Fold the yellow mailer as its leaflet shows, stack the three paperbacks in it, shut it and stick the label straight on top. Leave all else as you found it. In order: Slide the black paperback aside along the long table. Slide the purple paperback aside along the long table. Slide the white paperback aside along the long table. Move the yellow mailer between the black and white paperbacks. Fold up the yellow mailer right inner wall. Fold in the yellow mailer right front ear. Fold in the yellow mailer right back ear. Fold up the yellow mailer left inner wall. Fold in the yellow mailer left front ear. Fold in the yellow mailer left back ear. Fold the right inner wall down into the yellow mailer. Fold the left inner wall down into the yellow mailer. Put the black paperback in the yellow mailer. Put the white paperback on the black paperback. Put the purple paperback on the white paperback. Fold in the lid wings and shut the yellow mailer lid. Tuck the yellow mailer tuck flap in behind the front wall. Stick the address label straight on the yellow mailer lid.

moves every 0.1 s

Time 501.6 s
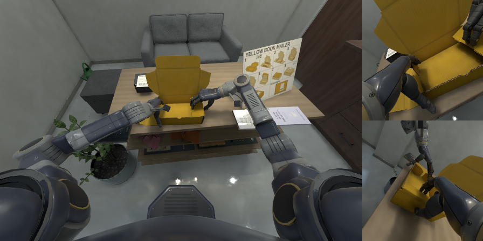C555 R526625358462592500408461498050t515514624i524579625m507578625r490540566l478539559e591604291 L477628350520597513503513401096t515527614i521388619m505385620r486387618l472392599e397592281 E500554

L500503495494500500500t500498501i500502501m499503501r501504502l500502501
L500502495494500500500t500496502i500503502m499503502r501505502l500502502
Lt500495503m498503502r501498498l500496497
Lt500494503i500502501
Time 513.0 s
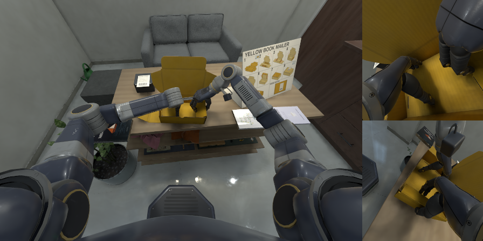C555 R529626358504600501400504501042t514516625i523572625m506573624r490540562l478540557e592593299 L496634364500600501514501401096t515514623i521393624m503396624r487392621l472395602e425583309 E500554

Rm500499499 L499513500484501498500m503494502
Ri500499500 L499512499483501497500m503492502
L499512498483501497500m504491502
Rt501506500i500499500m500502502r500500503l501499502
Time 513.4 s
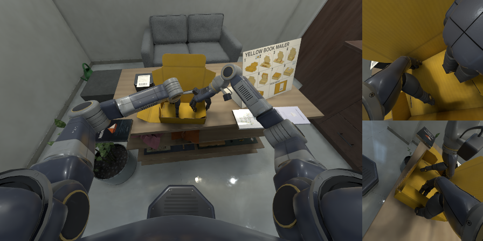C555 R529626358504600501400504500042t514515624i523572625m506572623r490540563l478540558e592593299 L496632364502599488514488402096t515513623i521393624m504396624r487392621l472395602e427582310 E500554

Rt501510499i500497500m500500501r500500502l501499501 Lm504490502
Rt501515498i500495499m500497500r500501498l501500498 Lm503489501
Rt501514498r500500497 Lm503488501
Rt501511499i500497500m500499500r500500497
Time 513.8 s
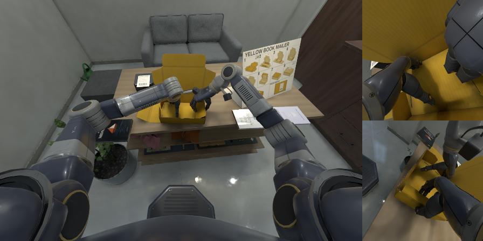C555 R529626358504600501400504500039t514517624i524570625m506571624r490541562l479540556e592593299 L496632364502599488514488402096t515513623i521393624m504396625r487392621l472395602e427582310 E500554

Rt501507499i500499500r500500497l500500498 L500517497m504487500
Rt501505499i500501500m500502500l500500498 L500516497m504486500
Rt501504500r499501499l500501498 L501511497495502499500
Rt501503500i500501500r499501501l500501500 L502506498499503499500m504485499
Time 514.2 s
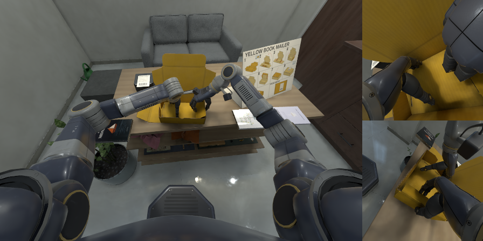C555 R529626358504600501400504500041t515517625i524571625m506573624r490541559l479540554e592593299 L496632364501599490513490401096t515513623i521393624m504391626r487392621l472395602e427581310 E500554

Ri500501500r500500502l500500501 L501500498501503499500
Rt499503499r500500502l500499502 L499493496501502499500m503492498
R500499498r500500502 L498485494503501500500m499501500e494492500
Rt499504499i500498500 L498483494504500500500t500503498i500497498m497503498r500496498l500496497
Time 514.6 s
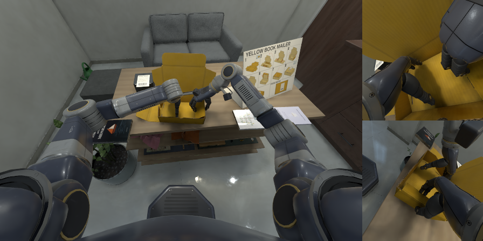C555 R529626357504600500400504500041t515518624i524573625m506573624r490541562l478540556e592593298 L496628361501600495511495401096t515513623i521393624m507382624r487392621l472394601e425580308 E500554

Rt500507499i500497500m500498500r500500499l501501499 L496485495503500500500t500505497i500496497r500495497
Rt500508499i500495499r500500497l501501498 L495486496502500500500t500503498i500497498m498505499r500497498
Rm500498500l501501498 L495487497502500500500t500507496i500493496m499499496r500493496l500494495
Rt499506500i500497500m500498500r500501497l500500498 L495487496502500500500t500504497i500496497m499499497r500496498l500496497
